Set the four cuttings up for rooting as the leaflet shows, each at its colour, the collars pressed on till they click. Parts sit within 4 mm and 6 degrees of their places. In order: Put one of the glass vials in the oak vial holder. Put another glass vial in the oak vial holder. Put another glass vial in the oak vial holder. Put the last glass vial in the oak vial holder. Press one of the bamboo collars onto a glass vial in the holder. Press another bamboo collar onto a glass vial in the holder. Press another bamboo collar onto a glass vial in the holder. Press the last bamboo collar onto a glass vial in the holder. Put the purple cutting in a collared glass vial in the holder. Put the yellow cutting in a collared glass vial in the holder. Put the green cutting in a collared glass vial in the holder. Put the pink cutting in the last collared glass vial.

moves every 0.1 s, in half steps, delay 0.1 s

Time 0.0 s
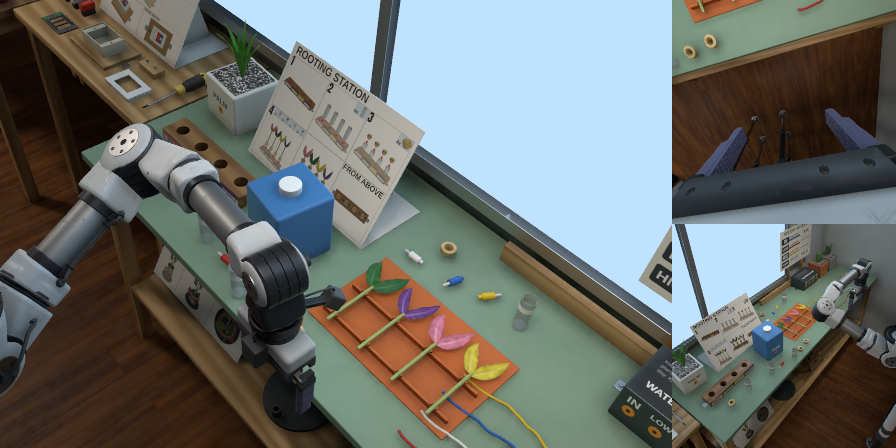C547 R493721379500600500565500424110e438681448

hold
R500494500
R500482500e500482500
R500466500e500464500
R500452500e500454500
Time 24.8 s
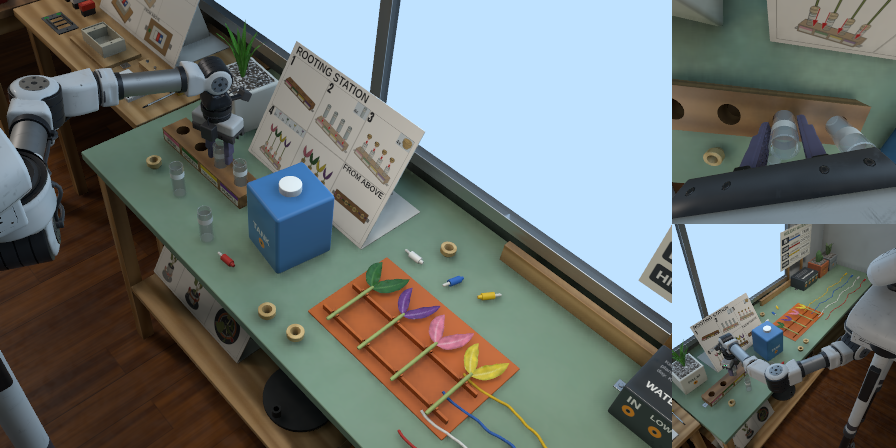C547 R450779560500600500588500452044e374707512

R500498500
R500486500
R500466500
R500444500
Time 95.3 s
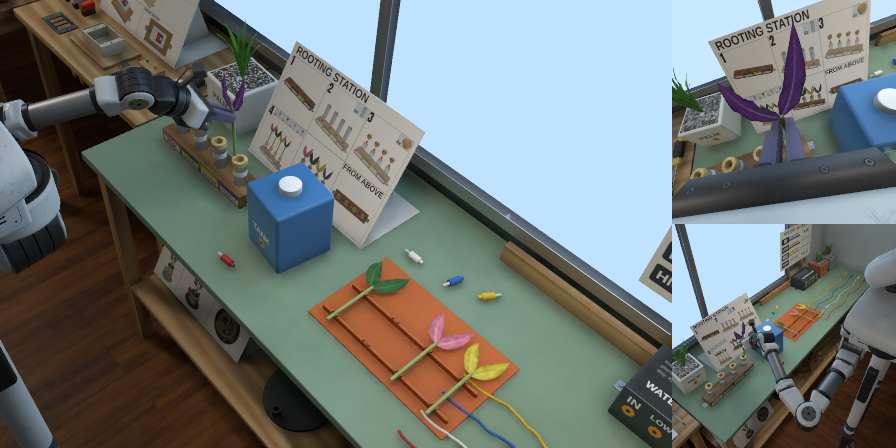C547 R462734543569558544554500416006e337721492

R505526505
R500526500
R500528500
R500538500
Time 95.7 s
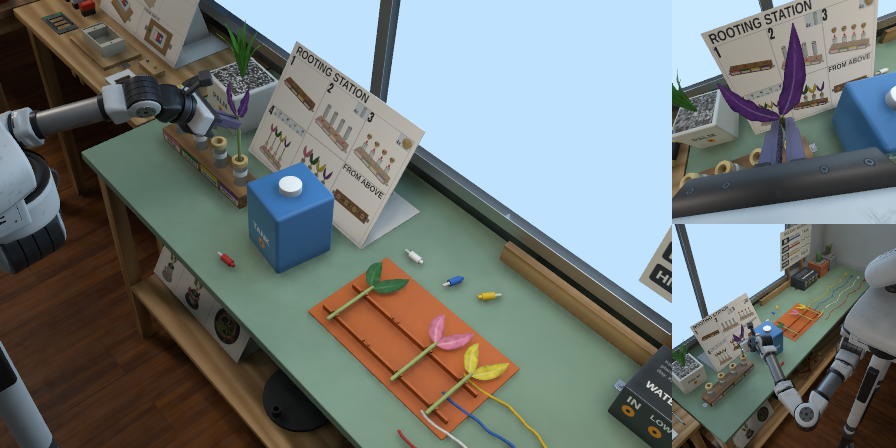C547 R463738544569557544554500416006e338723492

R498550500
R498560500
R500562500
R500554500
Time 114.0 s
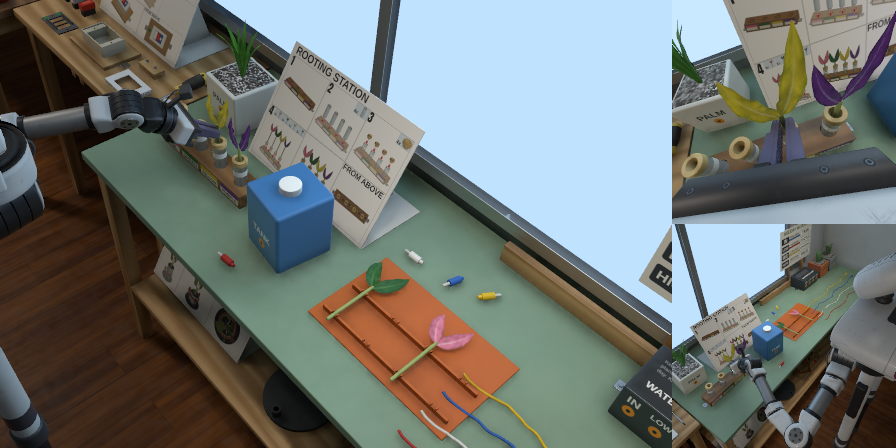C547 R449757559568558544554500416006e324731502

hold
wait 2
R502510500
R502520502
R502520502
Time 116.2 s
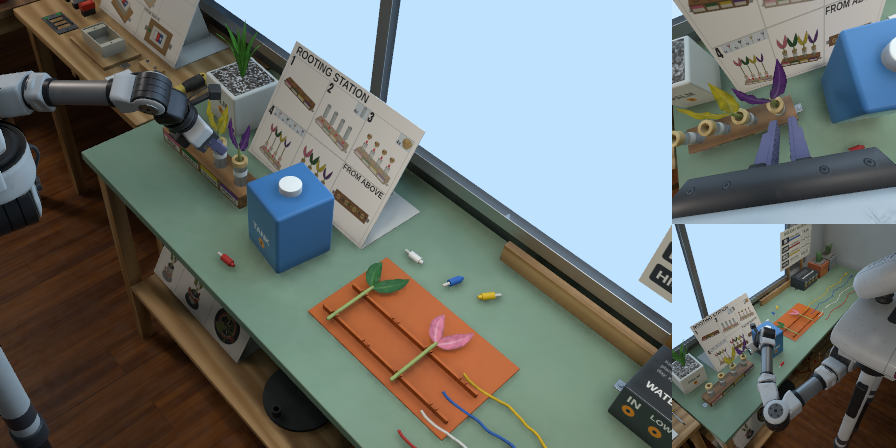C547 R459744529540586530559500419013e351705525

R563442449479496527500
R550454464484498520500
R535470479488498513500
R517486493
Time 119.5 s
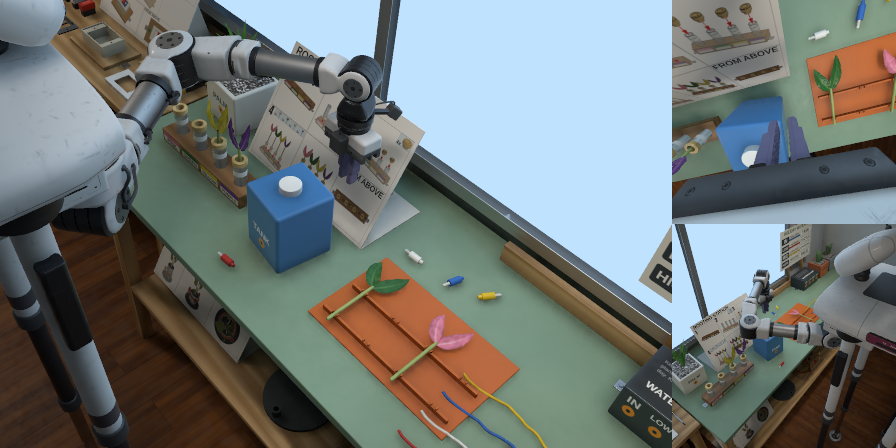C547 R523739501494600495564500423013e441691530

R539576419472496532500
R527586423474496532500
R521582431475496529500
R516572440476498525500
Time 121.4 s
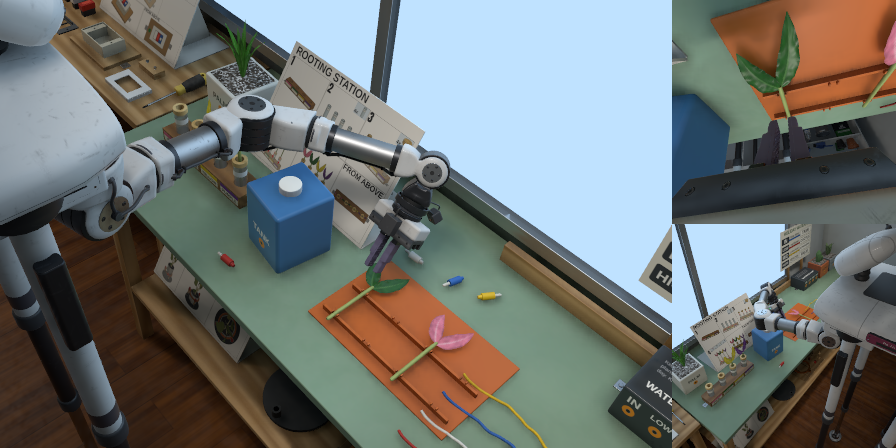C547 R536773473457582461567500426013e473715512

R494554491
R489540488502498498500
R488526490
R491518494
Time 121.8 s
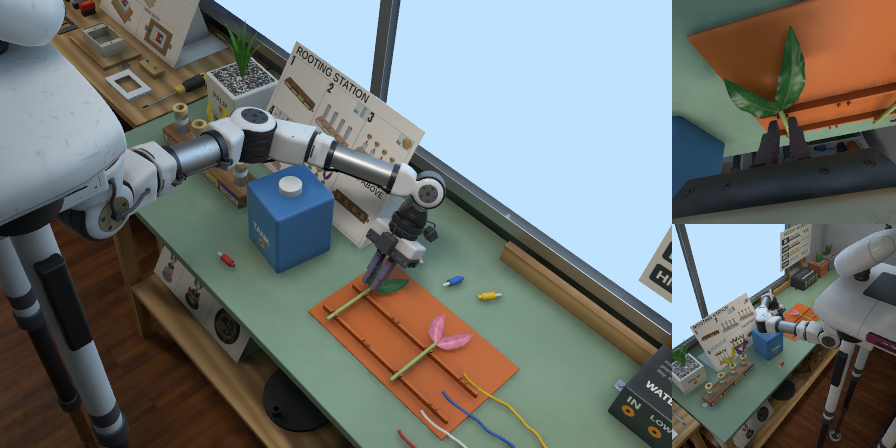C547 R535784470458582461567500426013e472719511

R495510495
hold
R500502500500500500486
hold
R500502498
hold
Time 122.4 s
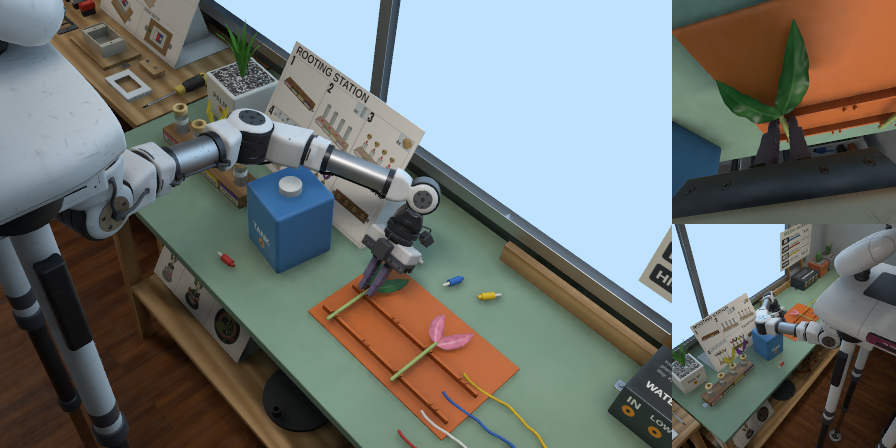C547 R534785470458582461568500426013e472720512

hold
hold
hold
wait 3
R500482500
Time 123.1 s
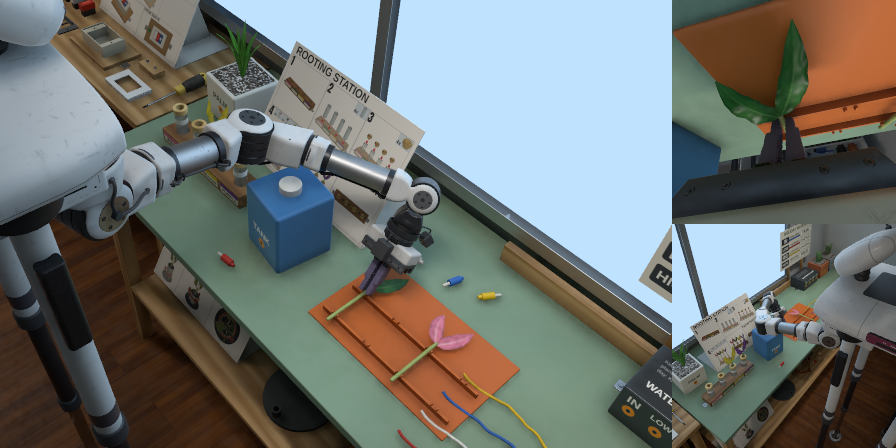C547 R534785470458582462568500426006e472720512

R498462500
R487442505503502495500
R475430509508504490500
R462414514515504483500
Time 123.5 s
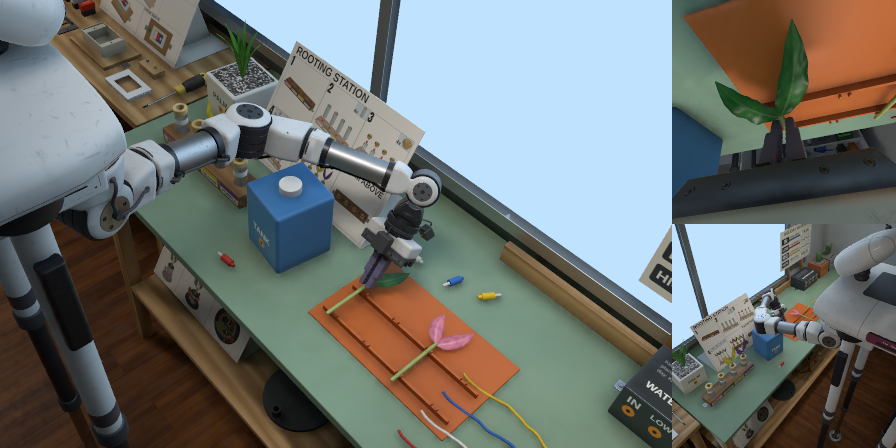C547 R533778470459583463567500426006e470716514

R453402518518506480500
R445396519520508478500
R443396520520508476500
R440398524521506473500
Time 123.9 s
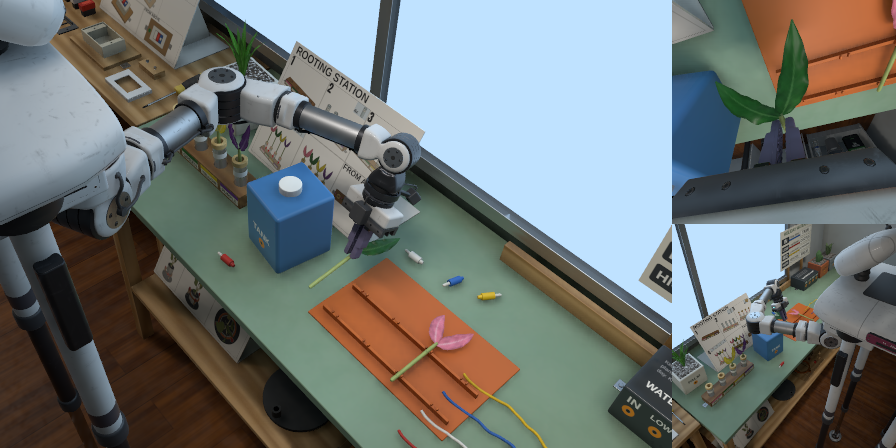C547 R521755474473594478563500422006e453699526

R437402531520506476500
R434406536518506476500
R431412540518504478500
R429424545516502480500
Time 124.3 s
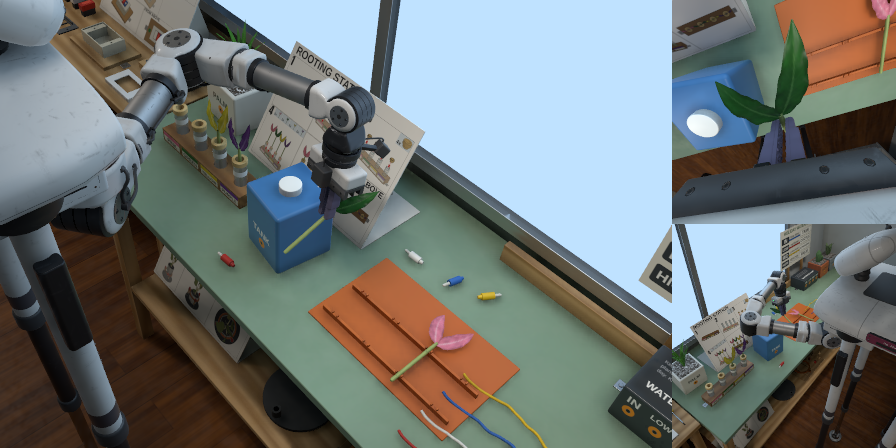C547 R507734481492599493560499420006e432685531

R436438545513502483500e395456505
R451456538510502488500e409450496
R467474527507502493500e437464492
R484488513
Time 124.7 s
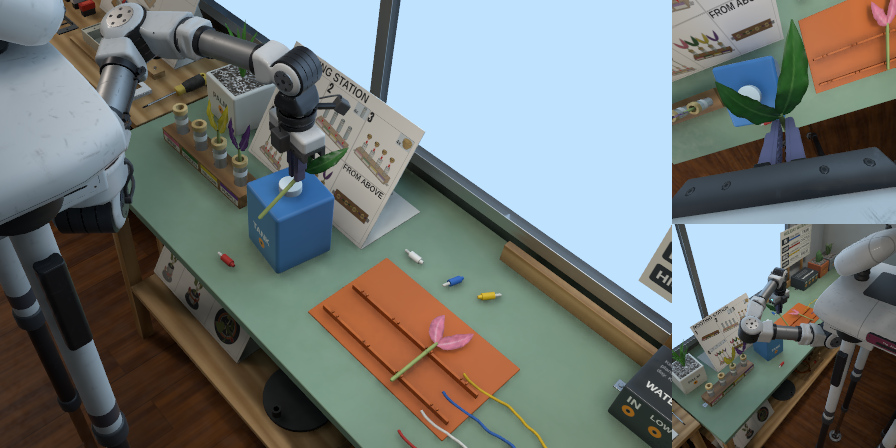C547 R495722489504600503559500419006e413676531

hold
hold
hold
B499501500
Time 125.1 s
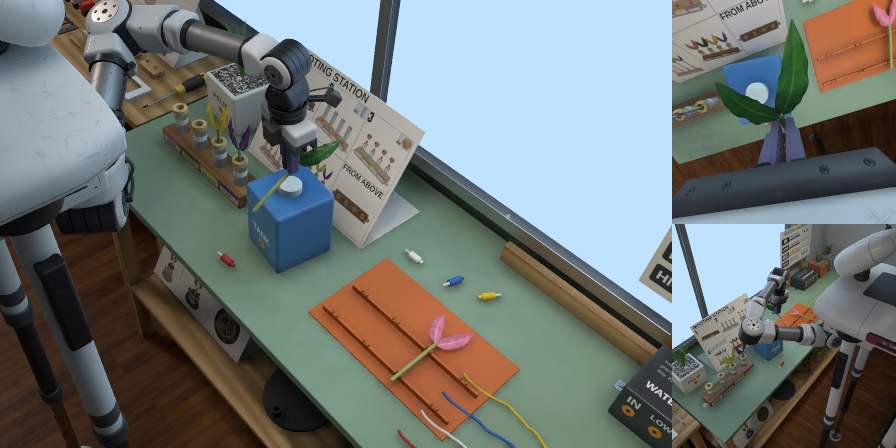C547 R494721490504600504558500419006e413676531

B497504500
B492511500
B486519500
B481526501
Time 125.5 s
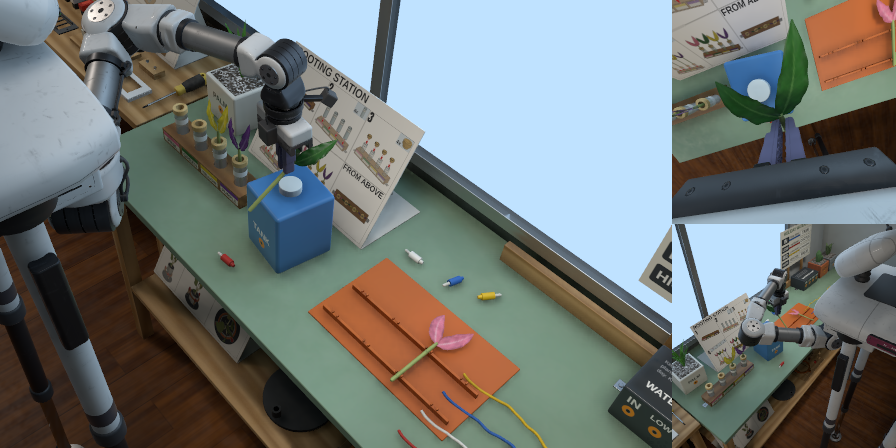C547 R489721491504600504558501419006e407676532

R496498501500500498500 B477532501
B474536501
B472538500
B472538500
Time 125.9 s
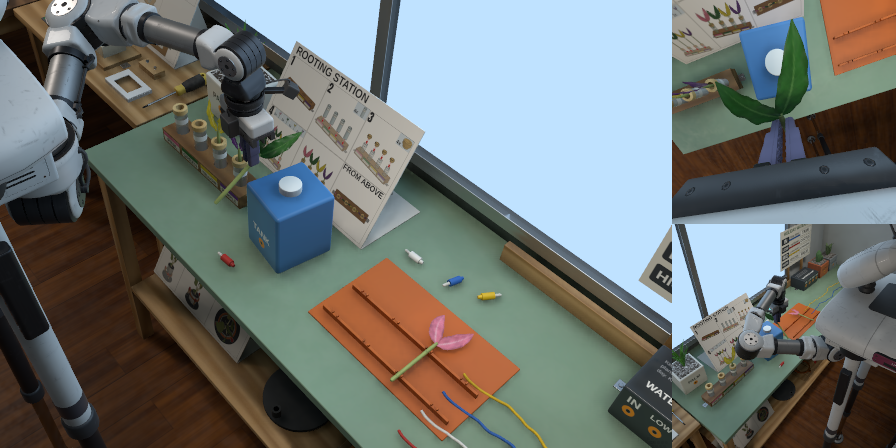C547 R472721495505600504559500419006e393676535

B473537500
B475534501
B478530501
B482524501
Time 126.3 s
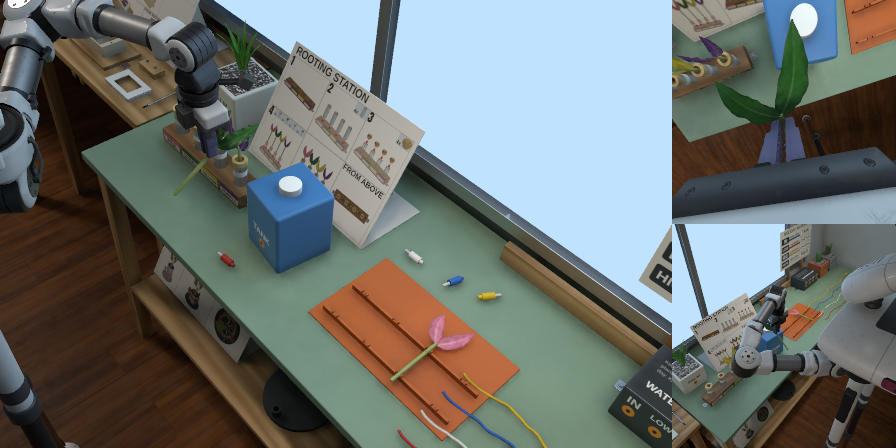C547 R451721500505600504559500419006e370676540

B487517500
B493509500
hold
hold
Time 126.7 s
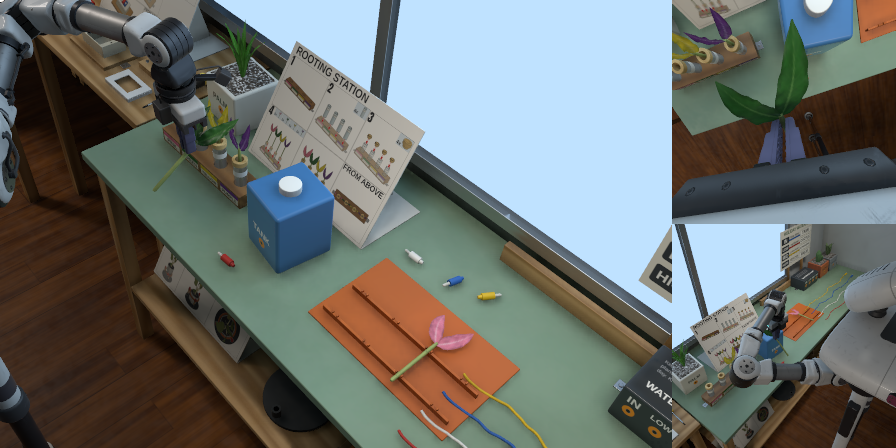C547 R445721501505600504559500419006e364676541

R494504520505500493500 B500500500
R483508546511502485500
R473512577519502474500
R467516600524502465500
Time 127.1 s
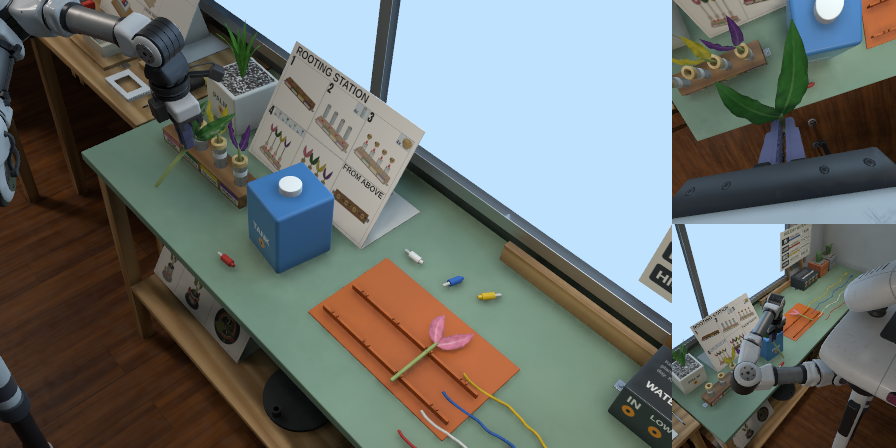C547 R442723510516598512558500418006e352680541

R462520616527504460500
R457520623530504457500
R455518623532502455500
R457516621530502455500
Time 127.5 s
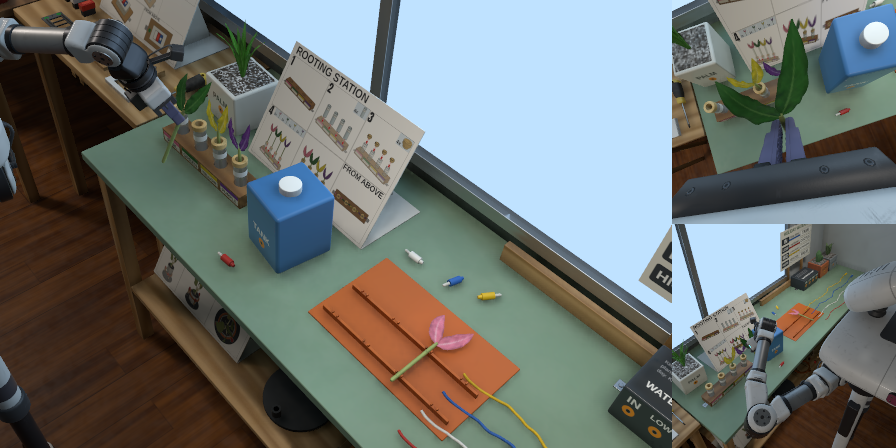C547 R433727536546584530556500417006e319701530

R460514614529504460500
R462512604525502462500
R471510579519502472500
R482506553513502481500
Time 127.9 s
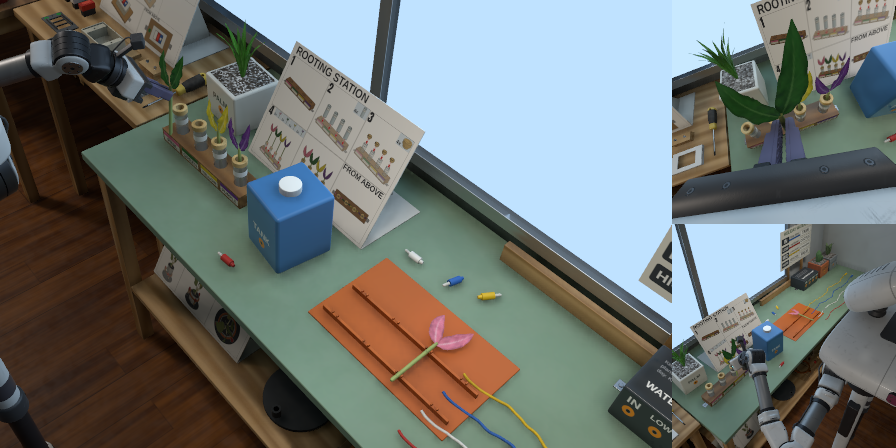C547 R425729558566562543554500416006e303722512

R491504526506500491500
hold
hold
hold
hold
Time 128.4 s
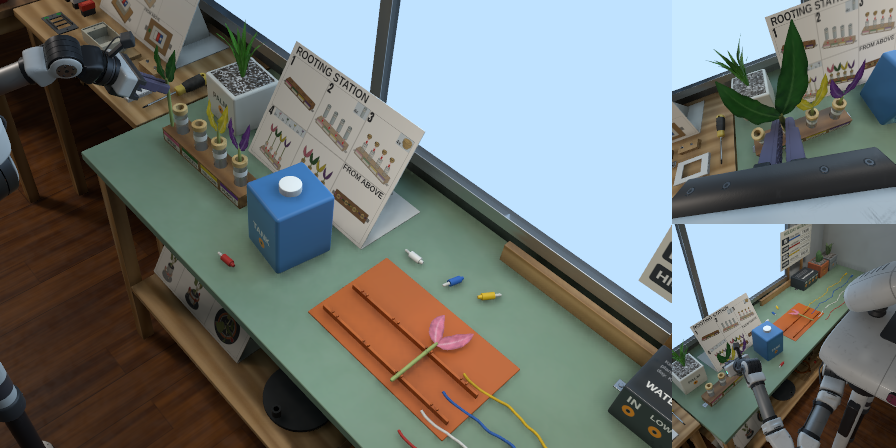C547 R423730561569558544554501416006e302726509

hold
R502502500
hold
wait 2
R517502515
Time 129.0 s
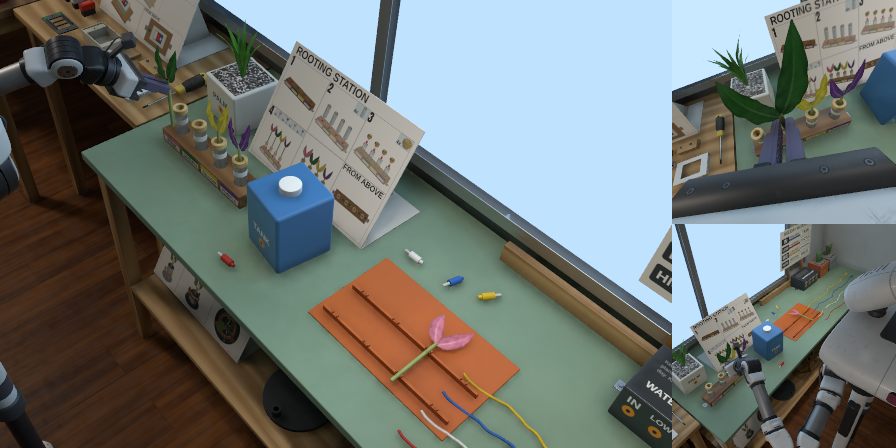C547 R424730561569558544554501416006e302726509

R535504534e534504536
R551508549
R554512555500498498500
R541522541
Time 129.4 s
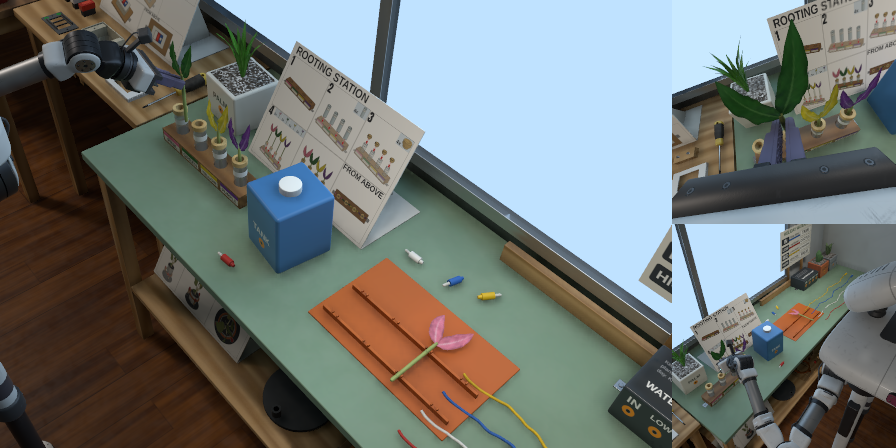C547 R433732571569558544554500416006e311726518

R523532522
R508532509
R500530502
R498536500
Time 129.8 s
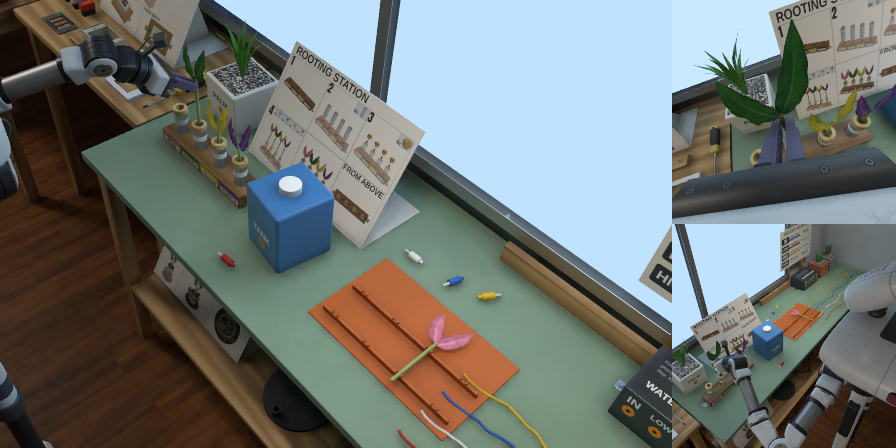C547 R436738573569557544554500416006e313729519

R500546500
R500560500e493512487
R498568500e486488493
R498562500e485480497
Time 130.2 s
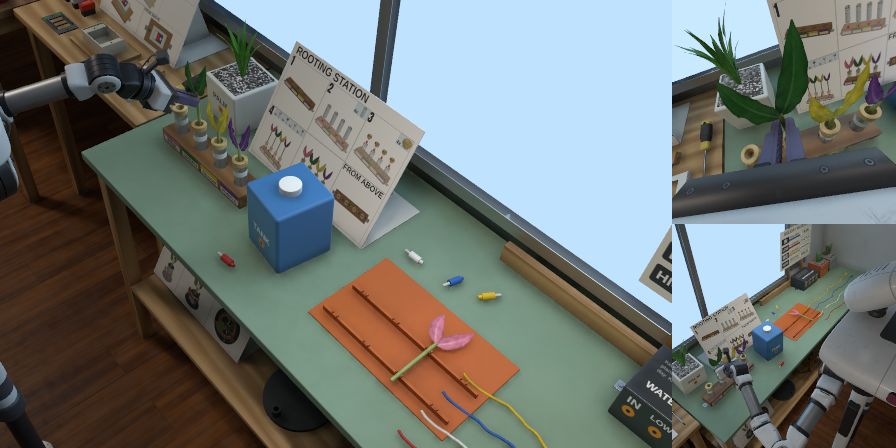C547 R436749574569557545554500416006e313732517

R500548500e493496497
R500526500
hold
hold
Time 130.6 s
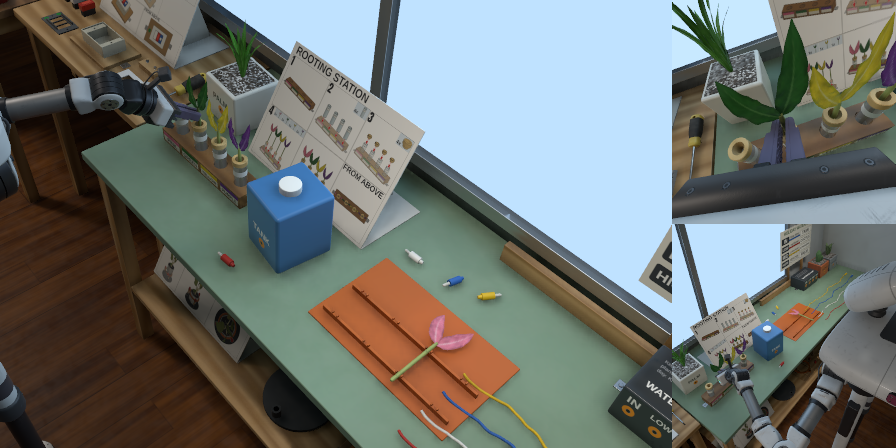C547 R436757574569557544554500416006e311731516

hold
R500500500
R500502500
R500510500
R500518500
R500520500
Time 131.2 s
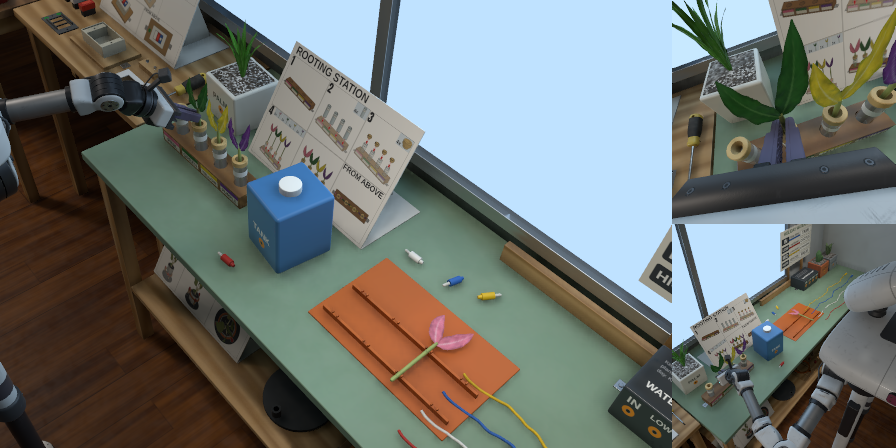C547 R436759573569557544554500416006e311731516

R498516500500500500510
R498508500500500500507
R500502500
hold
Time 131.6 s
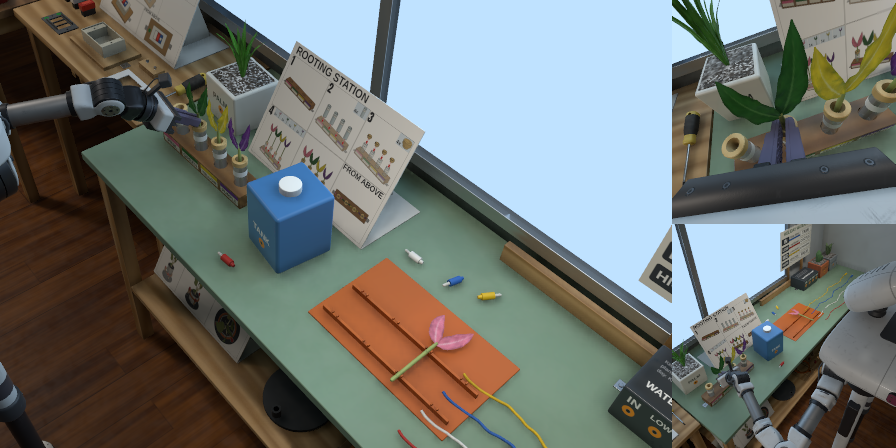C547 R436761574569557544554500416016e311733515

R500500498
R486498491e482482493
R472496481e469462490
R475490468499500504500
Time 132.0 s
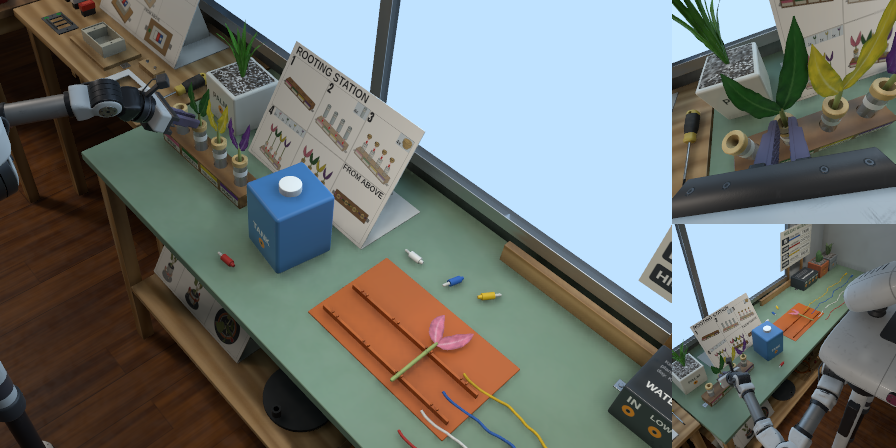C547 R434761572569557544554500416013e310732515

R489482457496500509500
R515472440489498516500
R537462421484496524500
R553456410481496528500
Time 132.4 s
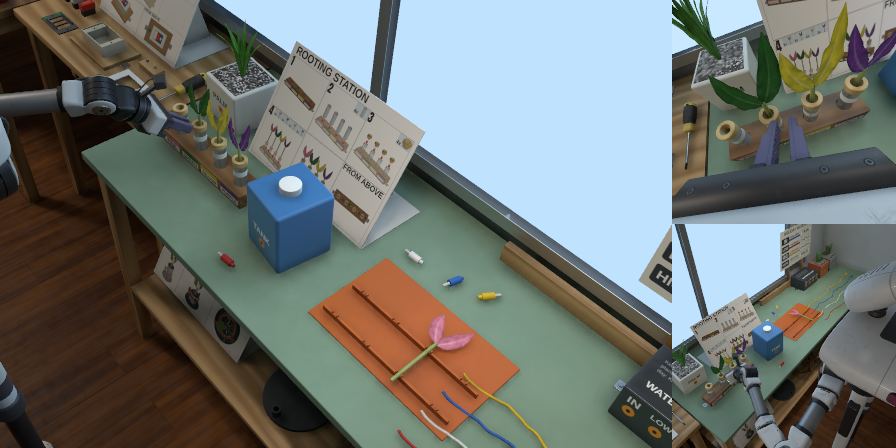C547 R435755559561568541556500417013e310721520

R558454405480496531500
R563450406478496531500e625426585
R567448407478496533500e642426576
R570448411478498533500e653424561
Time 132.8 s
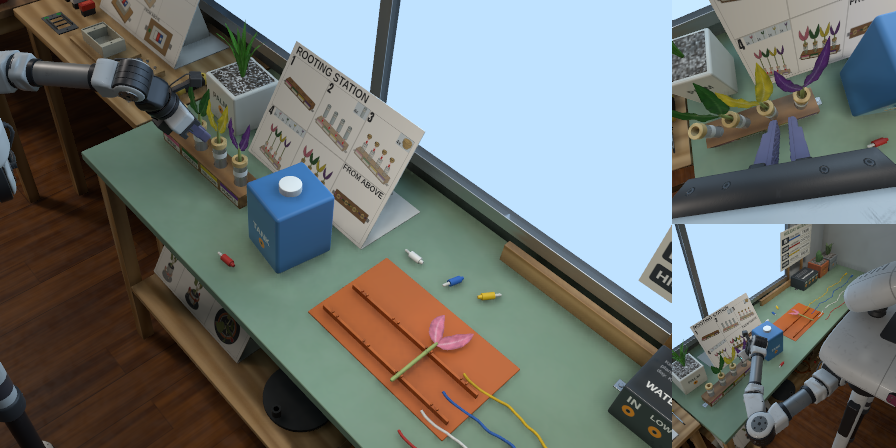C547 R449745538542586530558500419013e336705538

R570448413478498531500
R567448419479496529500
R560452431481498526500
R545466448485498519500
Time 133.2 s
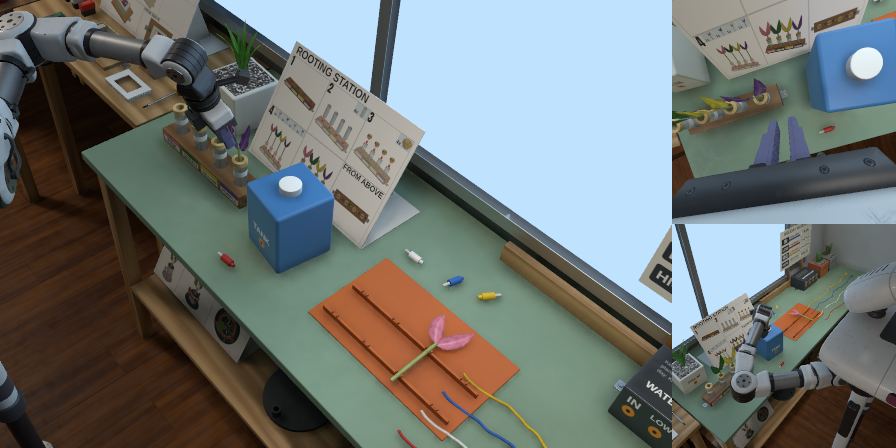C547 R463734521521596516560500420013e367691544

R530478467490500512500
R515488485495500505500
hold
hold
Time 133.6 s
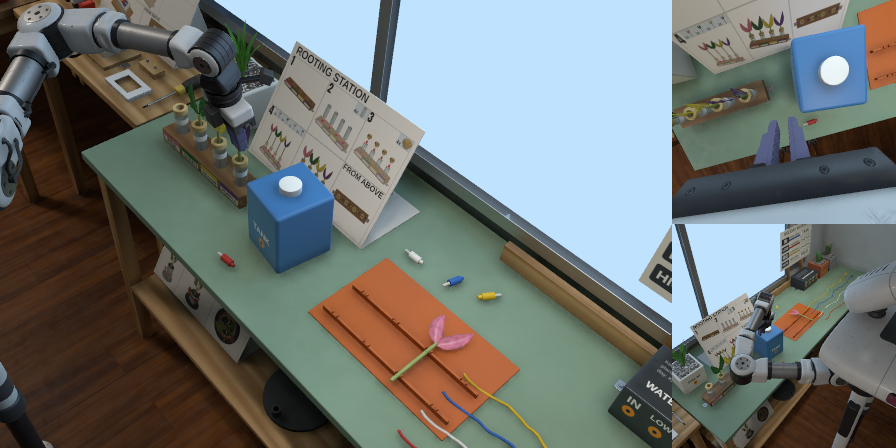C547 R467731517515598512560500420013e375688543

hold
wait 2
B501497500
B504492500
B507485500
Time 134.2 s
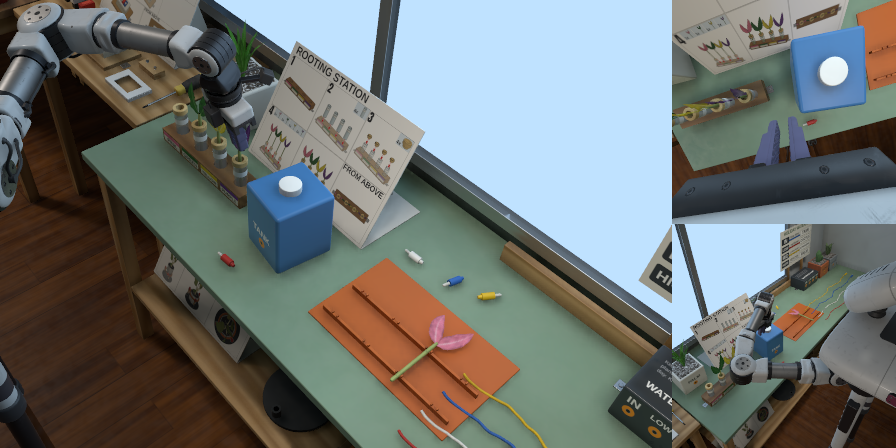C547 R468730516516598512560500420013e377688542

B510479500
B513474500
B516469500
B517465500
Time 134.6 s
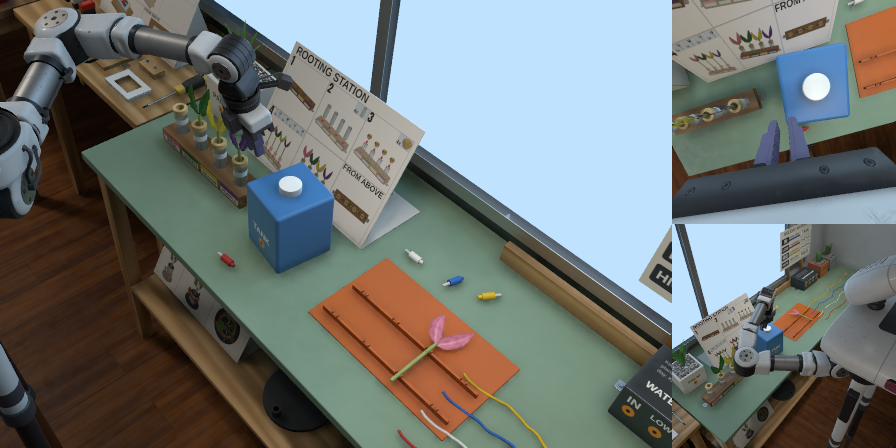C547 R478731512516598512560500420013e384688539

B518462500
B519461500
B520460500
B520459500
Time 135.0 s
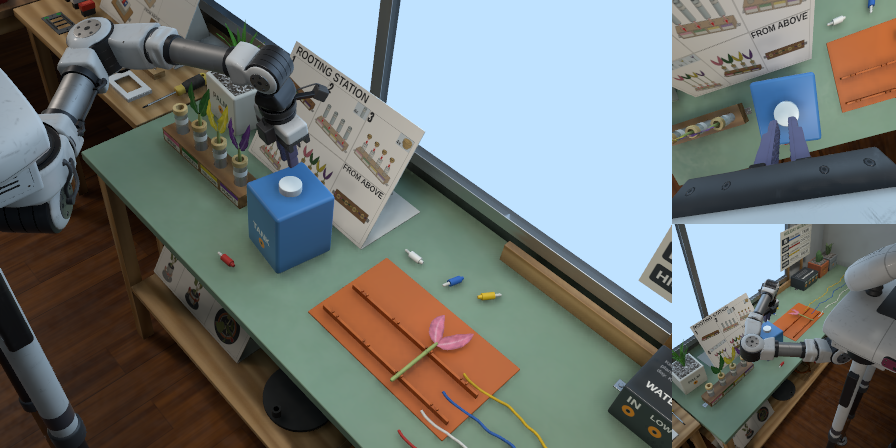C547 R497731505516598512560500420013e406688531

B520459500
B519461500
R500500500 B518464500
B516468500
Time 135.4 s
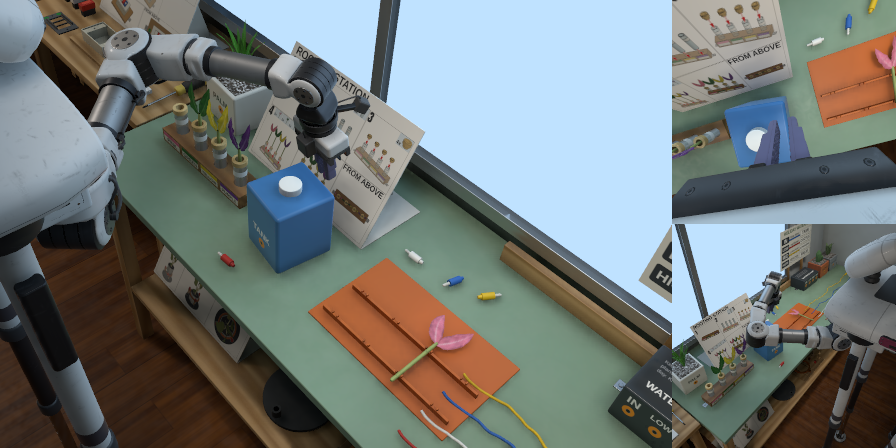C547 R515731497516598512560500420013e423688523

B514472500
B511476500
B508482500
B506488500
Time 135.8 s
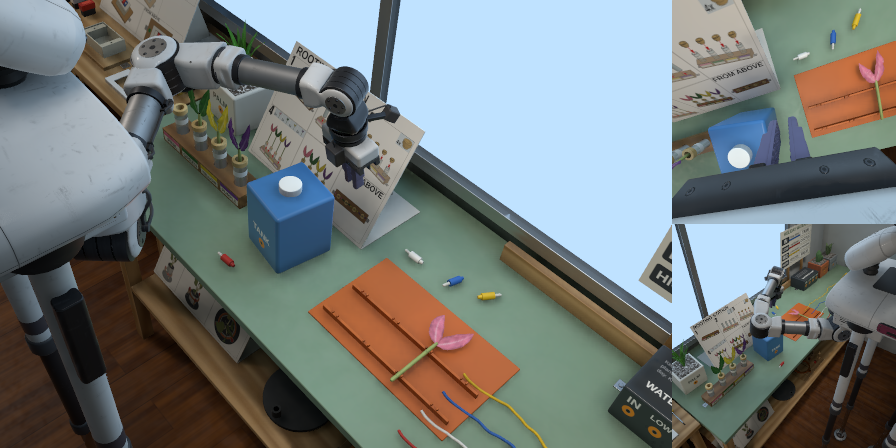C547 R526731493515598512560500420013e434688519

B503494500
hold
hold
hold
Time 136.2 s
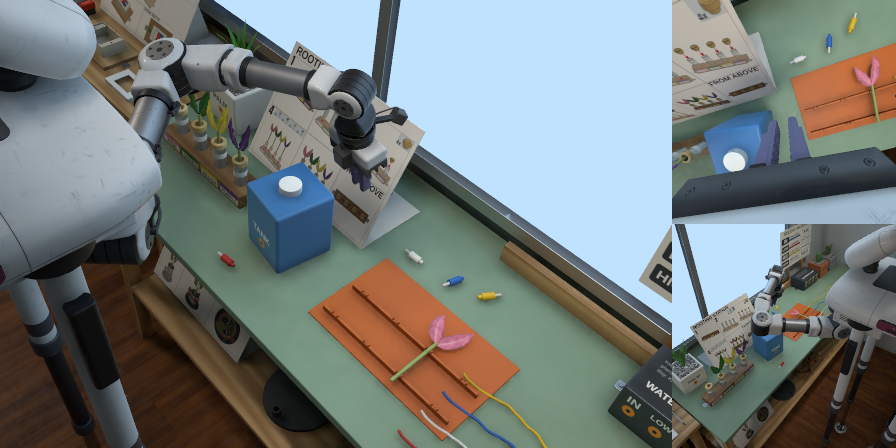C547 R528731492516598512560500420013e436688518

hold
R502502498
R511510485497500505500
R522524467492498512500
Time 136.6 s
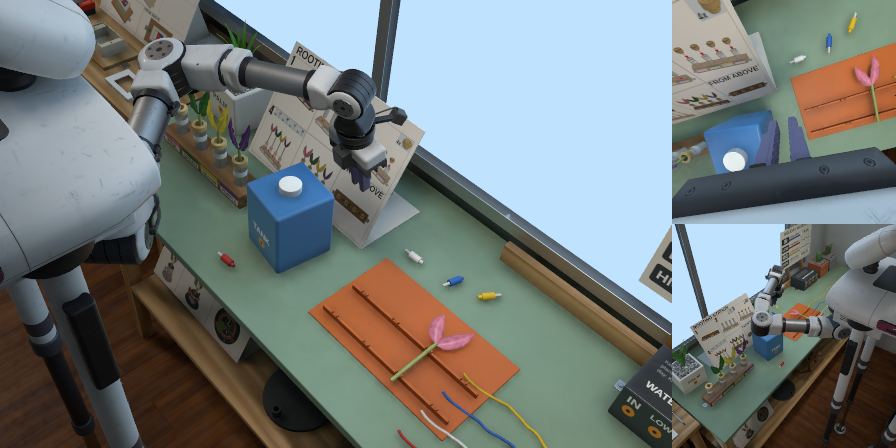C547 R528731492515598512560500420013e436688518

R538540447485496519500
R551552431480496524500
R559560419477496527500
R562564412477496529500
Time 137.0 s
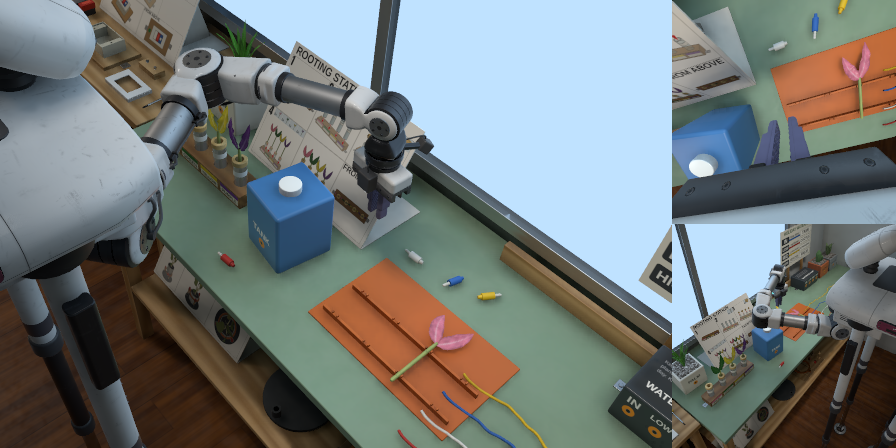C547 R537740479500600500562500422013e452690516

R564564410477496529500
R564562410475496529500
R564562412473496530500
R564560412475496529500
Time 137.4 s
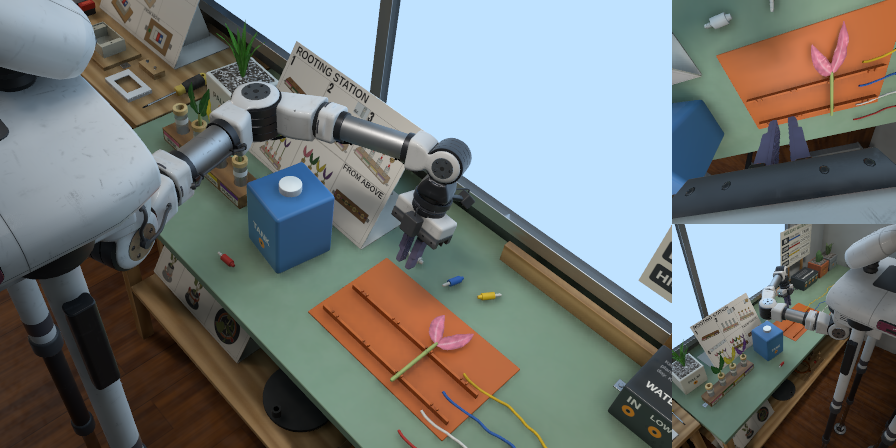C547 R553756457474594479565500424013e483702501

R561556416476496525500
R553550426478496523500
R540538445485496515500
R527524464490498510500
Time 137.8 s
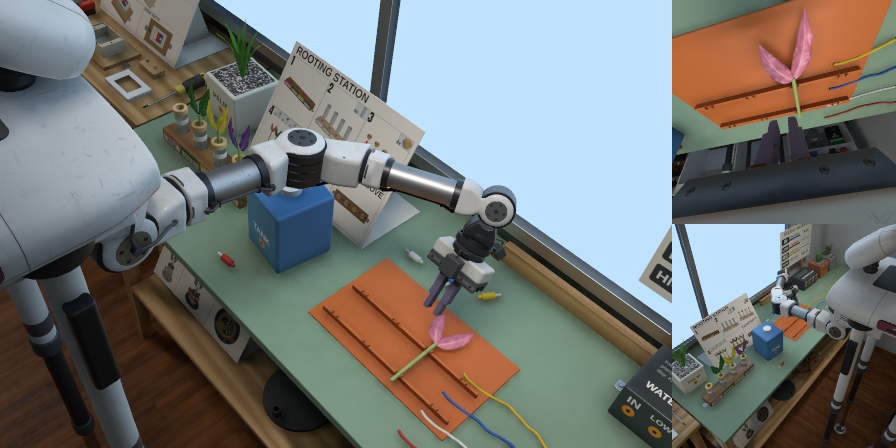C547 R564767441459584464567501426013e500712483

R513510483
hold
R500500502
hold
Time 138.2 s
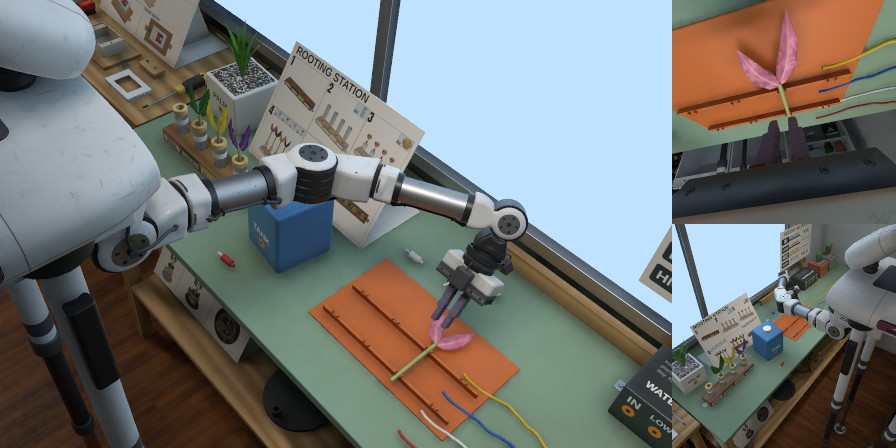C547 R566768439457582462567500426013e503713479

R502502500
R504518499
R506536501
R504554499
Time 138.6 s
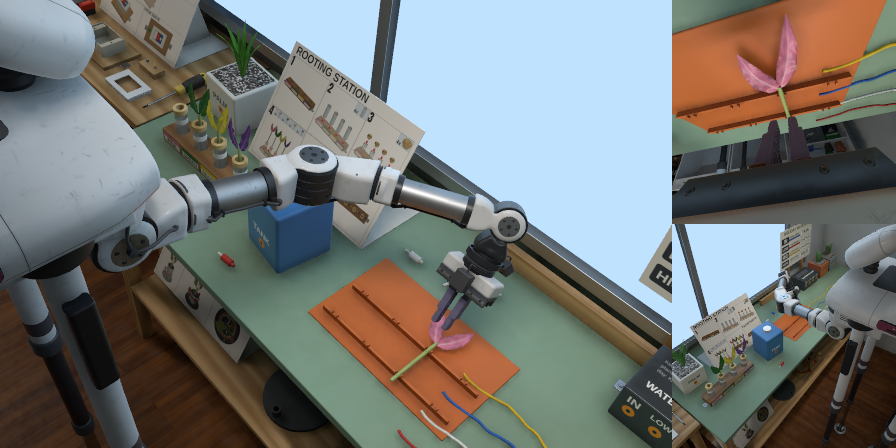C547 R567772439458582462567500426013e503714478

R499562494
R492554489500498500500
R487538488
R490526490
